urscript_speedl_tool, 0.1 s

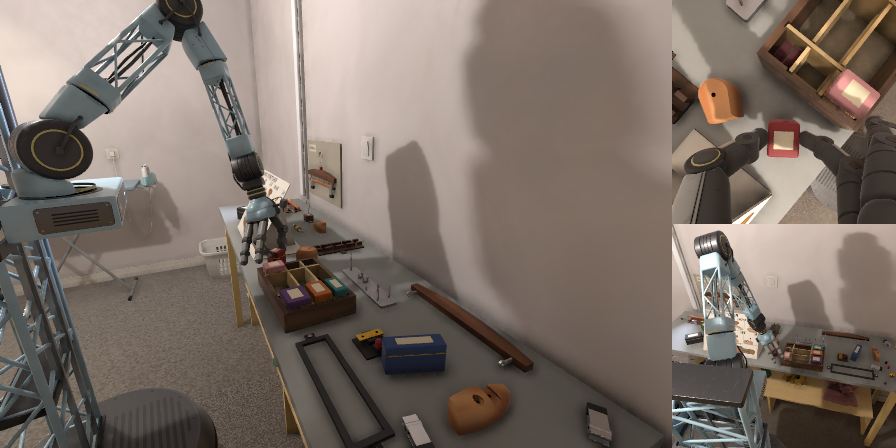R -206 390 982, 27 95 -15, -48 0 -88, 38, tips 0 -32 175, 30 110 169, 0 29 178, -30 113 166. Camera 463, 0 30 95, 100 2 0

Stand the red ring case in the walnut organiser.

speedl(in_tool([0.023, 0.002, -0.061, 0.00, 0.00, 0.00]), a=5)
rq_move(216)
set_thumb([0.000, -0.017, 0.005])
set_index([0.000, -0.035, 0.020])
set_middle([0.000, 0.016, 0.006])
set_ring([0.000, -0.025, 0.014])
